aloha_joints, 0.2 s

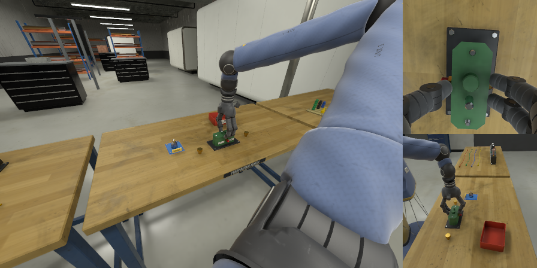R joints 7 125 -14 120 -67 26 -41, 487 -654 75, 0 -1 -100, -94 35 -1, 49, tips 0 -36 177, 15 35 179, -15 35 178. Torso joints 536. Camera 114 -73 475, 59 -62 -52, -73 -69 0
[0.123, 2.176, -0.239, 2.087, -1.177, 0.458, -0.716, 0.32, 0.000, -0.036, 0.177, 0.015, 0.035, 0.179, -0.015, 0.035, 0.178, 0.536]

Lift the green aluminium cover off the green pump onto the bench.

[0.123, 2.176, -0.239, 2.086, -1.177, 0.457, -0.716, 0.20, 0.000, -0.011, 0.169, 0.015, 0.015, 0.173, -0.015, 0.015, 0.173, 0.536]
